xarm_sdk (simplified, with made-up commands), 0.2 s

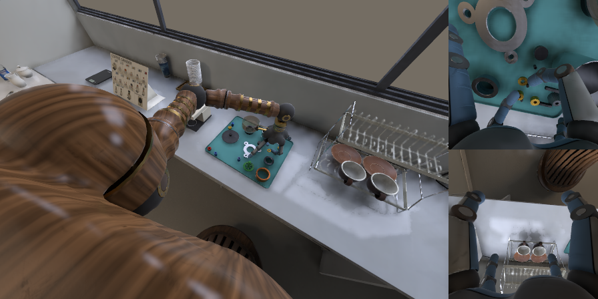R 365 -470 1302, 0 0 -100, 61 79 0, 195, tips 0 -110 179, 109 0 179, 0 109 179, -109 0 179. L 684 116 908, 0 0 -100, 48 88 0, 32, tips 0 26 163, 144 0 159, 0 -26 163, -146 0 158. Base. Camera 95 39 1653, 47 33 -82, 57 -82 0
right.set_servo_cartesian([364.8, -470.4, 1302.2, -180.0, -0.1, 142.6])
right.set_gripper_position(850)
right.move_thumb(0.0, -109.6, 178.9)
right.move_index(109.4, 0.0, 179.0)
right.move_middle(0.0, 109.4, 179.0)
right.move_ring(-109.4, 0.0, 179.0)
left.set_servo_cartesian([683.8, 116.2, 908.5, -179.9, -0.2, 151.6])
left.set_gripper_position(138)
left.move_thumb(0.0, 25.6, 163.1)
left.move_index(144.4, -0.2, 159.1)
left.move_middle(-0.2, -25.7, 163.3)
left.move_ring(-145.8, -0.2, 157.7)
base.move(0.0, 0.0, 0.0)

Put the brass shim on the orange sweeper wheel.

right.set_servo_cartesian([364.8, -470.5, 1302.2, -179.9, -0.1, 142.6])
left.set_servo_cartesian([683.7, 115.5, 894.3, -179.9, -0.1, 151.6])
left.move_thumb(0.0, 25.7, 163.2)
left.move_index(145.8, -0.2, 157.7)
left.move_middle(-0.2, -25.8, 163.2)
left.move_ring(-145.0, -0.2, 158.4)
